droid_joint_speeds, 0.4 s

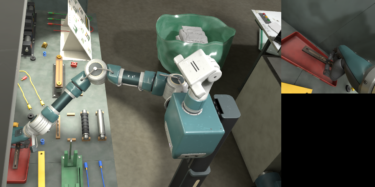R joints 88 22 -122 63 -121 43 -113, 721 -140 46, 0 -14 -99, 100 -4 1, 7, tips 18 31 107, 18 62 108, 7 45 64, -10 42 57, -22 41 52. Torso joints 743. Base. Camera 540 754 1389, -24 -66 -72, -97 15 18

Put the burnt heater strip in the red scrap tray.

[-0.10, -0.04, -0.01, -0.10, -0.05, -0.07, 0.03, 1.00, 0.000, 0.000, 0.000, 0.000, 0.000, 0.000, 0.000, 0.000, 0.000, 0.000, 0.000, 0.000, 0.000, 0.000, 0.000, 0.000, 0.000, 0.000, 0.000]
